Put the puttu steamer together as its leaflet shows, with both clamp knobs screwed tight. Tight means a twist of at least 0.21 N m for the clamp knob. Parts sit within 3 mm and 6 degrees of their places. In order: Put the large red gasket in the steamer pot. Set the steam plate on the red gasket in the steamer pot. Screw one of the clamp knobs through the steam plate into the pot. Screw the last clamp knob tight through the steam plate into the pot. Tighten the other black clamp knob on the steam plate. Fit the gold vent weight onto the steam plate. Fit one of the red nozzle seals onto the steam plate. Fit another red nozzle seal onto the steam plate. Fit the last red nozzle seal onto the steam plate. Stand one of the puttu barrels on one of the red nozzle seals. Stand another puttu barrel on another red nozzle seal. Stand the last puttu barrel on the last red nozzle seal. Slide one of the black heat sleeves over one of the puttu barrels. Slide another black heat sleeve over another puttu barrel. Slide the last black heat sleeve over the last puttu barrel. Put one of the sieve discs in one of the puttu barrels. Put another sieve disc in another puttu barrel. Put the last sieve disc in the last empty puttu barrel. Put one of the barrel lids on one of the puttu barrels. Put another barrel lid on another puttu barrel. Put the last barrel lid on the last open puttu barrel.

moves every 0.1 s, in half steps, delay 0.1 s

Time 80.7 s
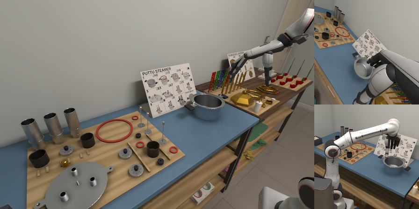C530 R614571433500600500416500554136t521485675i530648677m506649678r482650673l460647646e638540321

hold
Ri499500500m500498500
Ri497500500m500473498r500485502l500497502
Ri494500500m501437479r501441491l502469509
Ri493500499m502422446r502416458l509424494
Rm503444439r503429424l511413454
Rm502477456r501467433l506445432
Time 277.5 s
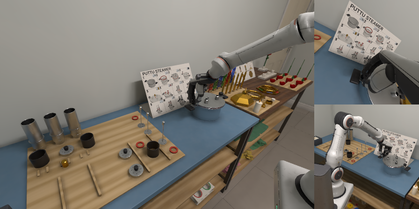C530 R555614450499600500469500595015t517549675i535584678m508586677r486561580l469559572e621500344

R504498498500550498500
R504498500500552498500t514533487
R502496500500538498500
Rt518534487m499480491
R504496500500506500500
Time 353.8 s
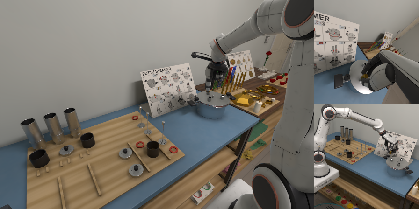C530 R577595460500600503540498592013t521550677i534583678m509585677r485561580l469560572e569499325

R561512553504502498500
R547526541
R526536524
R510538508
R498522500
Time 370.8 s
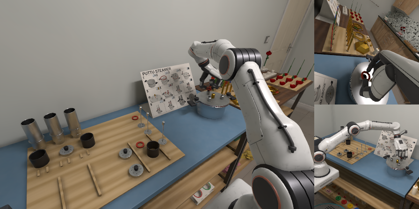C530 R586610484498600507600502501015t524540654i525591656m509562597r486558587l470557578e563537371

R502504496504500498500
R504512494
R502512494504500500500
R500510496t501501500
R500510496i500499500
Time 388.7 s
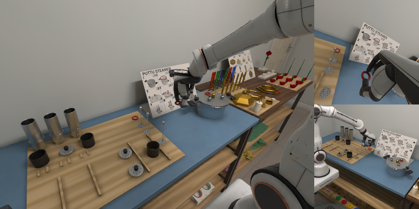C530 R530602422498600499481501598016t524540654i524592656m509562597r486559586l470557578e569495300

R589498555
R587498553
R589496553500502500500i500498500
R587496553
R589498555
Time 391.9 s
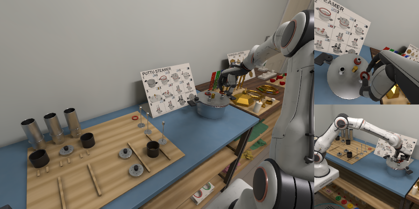C530 R604607469491600497481501598014t524541655i525591656m509562597r486559586l470557578e588512346

R504516498492500514500
R502520500496500510500
R500514498
hold
hold
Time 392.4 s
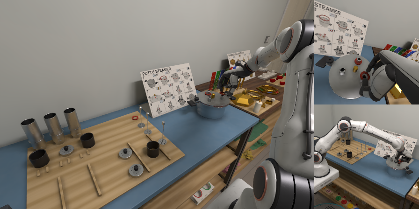C530 R605610469479598492481504598014t524541655i525591656m509562597r486559586l470557578e592517351

R500498498
hold
hold
hold
R500498498
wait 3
R500500496500500502500
R500502496l500500501
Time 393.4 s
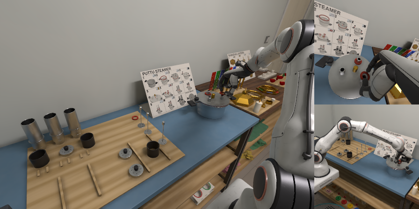C530 R605610469479598492481504598014t524541655i525591656m509562597r486559586l470557578e592517351

R500502498i500499500m500500501r500500501
R500502498
Rm500500502r500499501l501499501
hold
Rr500499501
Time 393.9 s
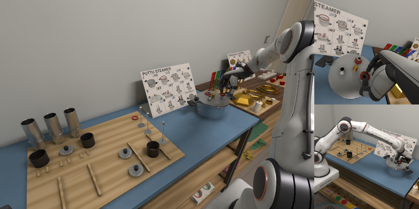C530 R605611469479597492481504598014t525541655i525591657m509562599r486558588l470556579e592517351

Rl500500501
Rm500500501
R498502496502500500500
R498506496504500500500
R498508496504500500500t500501500i500499500
R498508496t500499500i500501500m500500499
R498510498t500498500i500502500
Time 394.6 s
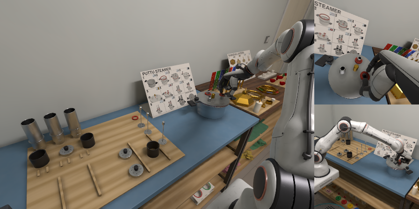C530 R605613469479598494481502598014t525541655i525591657m509562600r486558588l469556580e592517350

R500512498
R500514498t500499500i500502500m500500502r500500502l500500501
R500514498m500500503r500500503l500500502
R498512498m500500504l500500502
R498512496m500500504r500500503l501500502
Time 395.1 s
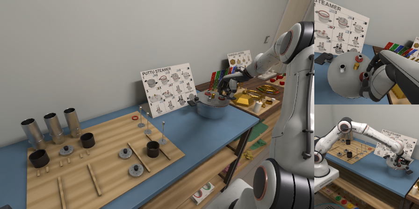C530 R605617469479597494481502598017t524539655i525594657m509562602r486557591l469556582e593518351

Rl501500502
hold
Rm500500501r500500501l500499501
hold
Rt499498500i499502499
Rt499494500i499506499
Rt499494500
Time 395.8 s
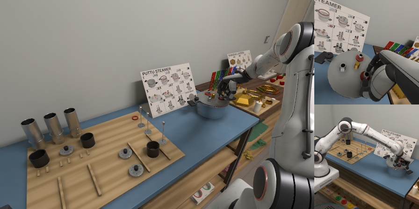C530 R605618469479598494481502598019t524538655i524595656m509562605r486557593l469555584e593518352

Ri499504500
hold
hold
R500494498t500499500i500501500
R498468498
R494438496t500499500i500501500
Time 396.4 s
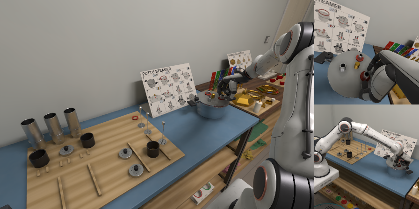C530 R605618469479597494481502598027t523533655i523600656m509562605r486557593l469555584e593518352

R478416490502500498500
R460414480500500496500
R440420473500500494500
R426432467500500494500
R416442461500500494500
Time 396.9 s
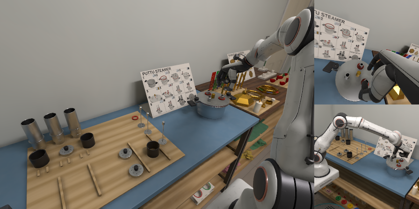C530 R597598466481598495482501598028t523532655i523601656m509562605r486557593l469555584e586509342

R409448459500498494500
R409454459500498494500
R408458461500498494500
R406462463502500494500
R402462463502500492500
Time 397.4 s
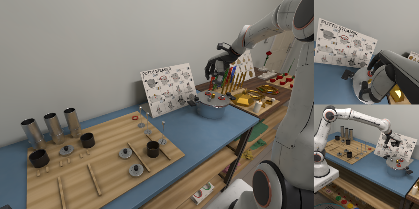C530 R573585456487599497481501598028t523532655i523601656m509562605r486557593l469555584e575500326

R402462467500498492500
R402464473500498492500
R400466477500500492500
R398464481502500492500
R398464485502498492500
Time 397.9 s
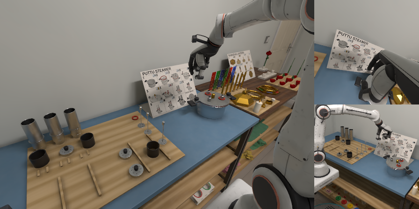C530 R546575448496600498482501598028t523532655i523601656m509562605r486557593l469555584e568496315

R398464487502498492500
R398466491502500494500
R396468493502500494500
R396470497500498492500
R398470501500498492500
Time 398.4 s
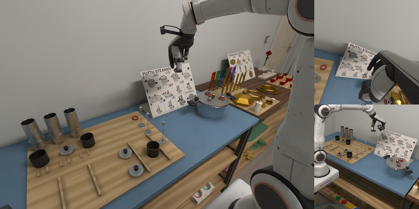C530 R518566445504600500482500598028t523532655i523601656m509562605r486557593l469555584e563497316

R398472503502500494500
R396476501502500494500
R396484501502498494500
R396494503502498494500
R398510503502500496500
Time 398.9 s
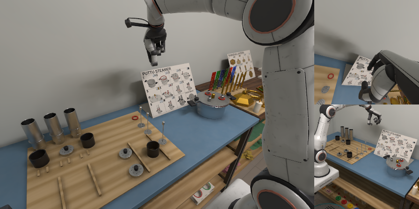C530 R490559446512599501482501598028t523532655i523601656m509562605r486557593l469555584e550502327

R404530501502500496500
R426558501502498496500
R450582501502498496500
R478596500
R494602500
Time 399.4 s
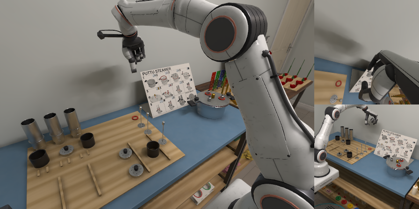C530 R467571447517598503482501598028t523532655i523601656m509562605r486557593l469555584e535512335

R504606500
R506606500
R506606500
R506606498
R504604498
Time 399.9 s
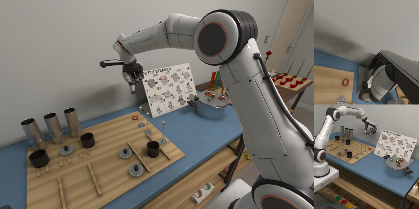C530 R465600447517598503481501598028t523532655i523601656m509562605r486557593l469555584e533514338

R504600498
R504588498
R506578498
R504562500
R504548500
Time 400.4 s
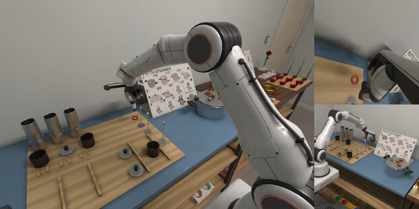C530 R466626447517598503481501598028t523532655i523601656m509562605r486557593l469555584e529519342

R502524500
hold
hold
hold
hold
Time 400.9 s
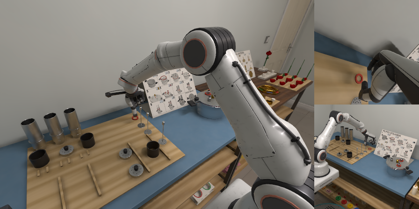C530 R466633447517599503481500598028t523532655i523601656m509562605r486557593l469555584e528521344

hold
R504498500
hold
R504496500
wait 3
R502520498
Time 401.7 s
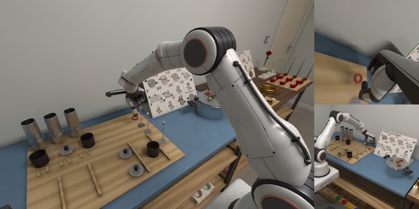C530 R466633447517599503481500598028t523532655i523601656m509562605r486557593l469555584e528521344

R502540496
R502548496
R500542498
R502532500
R502522500
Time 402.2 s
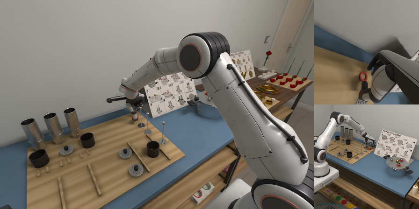C530 R466642447517599503481500598028t523532655i523601656m509562605r486557593l469555584e526525346

R502510498
R502502498
hold
Rt500505500i500497500
Rt501508500i501495500
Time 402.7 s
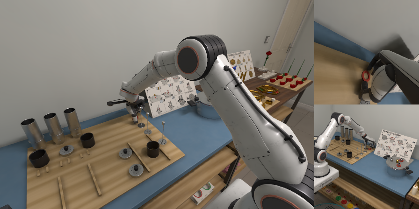C530 R466645447517599503481500598028t523532655i523601656m509562605r486557593l469555584e525526347

Rt501507500
Ri501495500
Ri500496501
Rt500501500i500496500
Rt500501500i500495500
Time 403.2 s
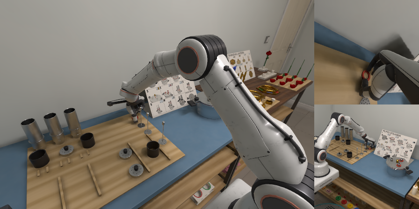C530 R466645447517599503481500598018t524540655i524595657m509562605r486557593l469555584e525526347

Rt500498500i500499500
Rt500500499i500498499m500500498r499500499l501501499
Rm500500496r499500496l501501497
Rt500502499i500497499m500499495l501501496
Rm500500495r500500496
Rm500500496r500501496l500501497
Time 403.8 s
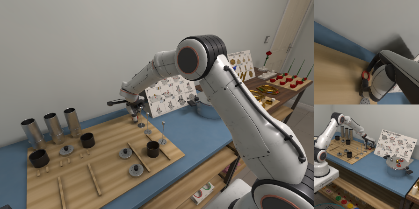C530 R466645447517599503481500598017t524539654i524594656m509562602r486557590l470556581e525526347

R502494498t500501500m500501497
R502488500
R500482500t500502500i500498500
R502478500
R502470498
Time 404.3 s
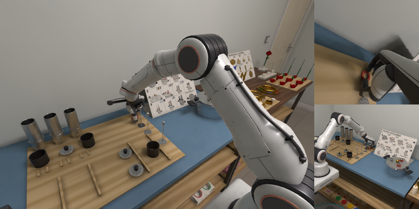C530 R466644447517599503481500598017t524540654i524592656m509562597r486558587l469557578e525525346

R502466498i500498499
R502476500
R502490500
R502498500500502500500
hold
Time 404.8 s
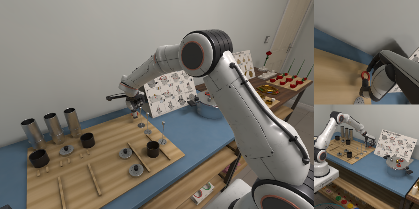C530 R466638447517599503481500598016t524540654i524592656m509562597r486558587l469557578e527523345

Rt500502500
R502494498
R502470498i500498500
R502442498
R502420500t500502499
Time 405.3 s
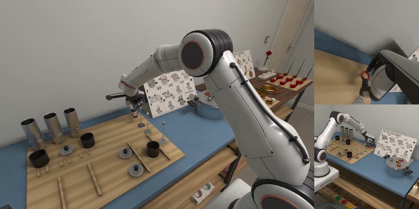C530 R466636447517599503482500598015t524540655i524592656m509562597r486558587l469557578e527522344

R502408500t500503499
R504400500
R510398498498498500500
R526404498498496500500
R544412495500496500500
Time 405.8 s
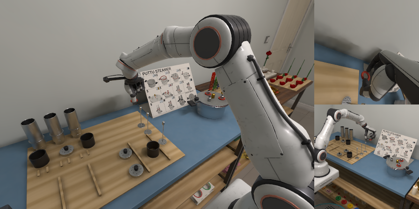C530 R467611447516599503481500598015t524541655i524592657m509562597r486558587l469557578e533515338

R566428493500496502500
R584444491498496502500
R596464491498494502500
R600480491498494502500
R600492491498494500500
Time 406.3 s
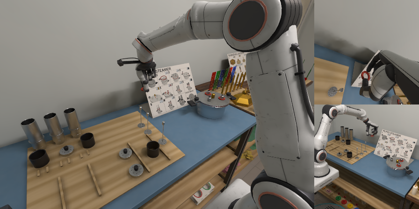C530 R485594445515599504476499597015t524541655i524592657m509562597r486558587l469557578e547504329

R602498491498494500500
R602502491498494502500
R602506493498494502500
R602506499498494502500
R602506503498496500500
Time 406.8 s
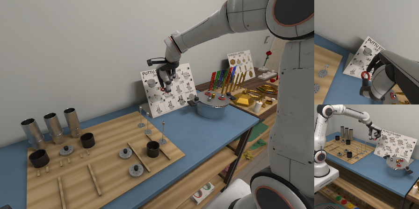C530 R512594443512599504470500595015t524541655i524592657m509562597r486558587l469557578e559498320

R602506507498496500500
R600506511498494502500
R600506517498494502500
R600508521498494500500
R596508525500494500500
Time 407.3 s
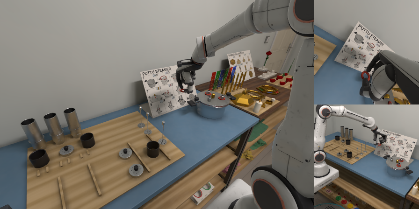C530 R540596446510599503465500594015t524541655i524592657m509562597r486558587l469557578e566497318

R594506529500494500500
R594506533500494500500
R592510537500496500500
R588514537500496500500
R582520535500496500500
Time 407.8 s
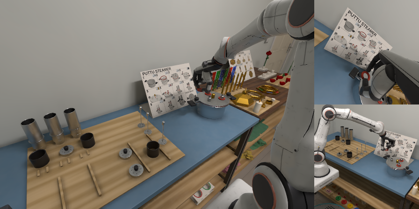C530 R566598455509600503460501591015t524541655i524592657m509562597r486558587l469557578e572500327

R568528529
R550538521502498500500
R526542510
R510538502
R502522498
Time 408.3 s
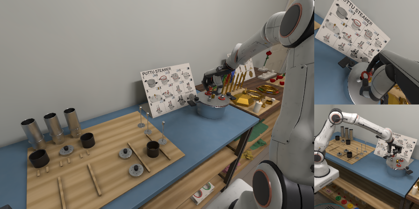C530 R582607463508600503457501590015t524541655i524592657m509562597r486558587l469557578e578505338

hold
hold
R498496496500500500500
hold
hold
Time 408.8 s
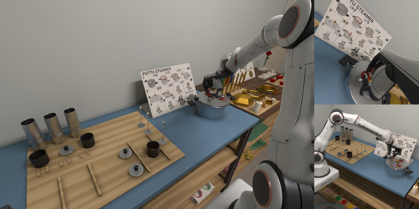C530 R582610462508600503457501590015t524541655i524592657m509562597r486558587l469557578e578506339

hold
hold
R498498498
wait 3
R500500496498500504500t501502499i500498499
R500502496494500506500
Rm500500501
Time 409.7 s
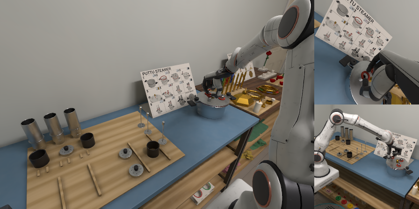C530 R582611462506600502457501590015t524541654i524592657m509562597r486558587l469557578e578506339

R500502498t500501500r500500501l501499501
R500502496m500500502
hold
Rr500500501
Rl500500501
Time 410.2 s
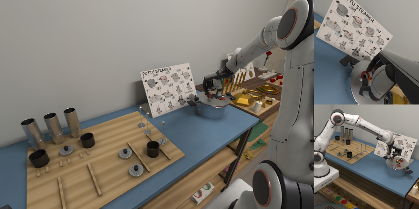C530 R582611462505600500457502590015t525541655i524591656m509562599r486558588l470556579e579507340

hold
R500502498500498502500m500500501
R500506498498498504500i500499500
R500510498t500501500
R500508500t500499500i500501500m500500499
R500508498t500498500
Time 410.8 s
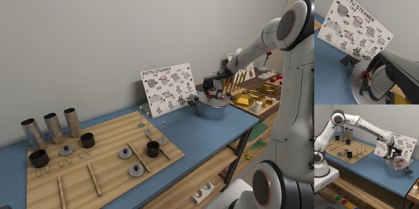C530 R582613462504600499456502590015t525541655i524591657m509562600r486558589l469556580e579507341

R500512498i500501500
R500514498t500499500i500501500m500500502r500500501l500500501
R500514498i500501500m500500504r500500503l500500502
R500514496m500500505l500500502
R500514496m500500504r500500503l501500502
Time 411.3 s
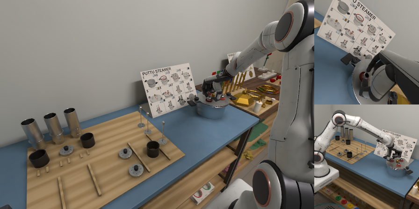C530 R582617462504600499456502590017t525539655i524593657m509562601r486558590l469556581e580508343

Rr500500502l501500502
Rr500499502
Rl501499501
hold
Rt499498500i499503500
Rt499494500i499509500
Rm500500501
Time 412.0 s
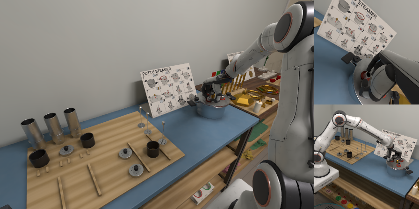C530 R582619462504600499456502590018t525539655i524594656m509562605r486557594l470555584e580509343

Ri499504500
hold
Ri500499500
R498496498
R498478498
R500460498
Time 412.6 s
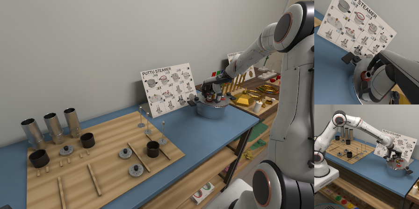C530 R582618462503600499456502590027t524533655i523601656m509562606r486557594l470555584e580509343

R500450498
R500454498
R500470498
R500490498
hold
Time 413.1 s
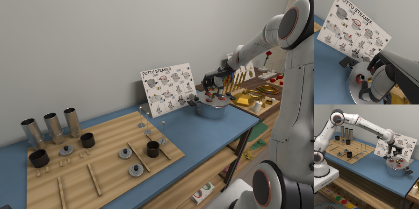C530 R582608462504600500456502590027t524533655i523601656m509562606r486557594l470555584e579506340

hold
hold
Rt500497505i500505508m499500506
Rt500484517i501520519m498502529
Rt500470521i506537520m498531558
Rt498459514i506535512m500576563
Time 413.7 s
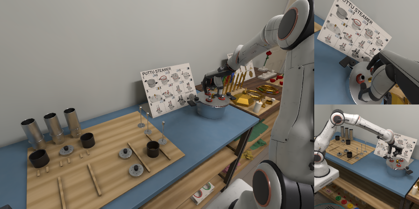C530 R582608462504600499456502590044t524523667i523615672m508561625r486557594l470555584e579507340

Rt499469504i508524502m502574540
Rt498483499i506509499m502555512
Rt499493499i504504499m501523500
Ri502502499
hold
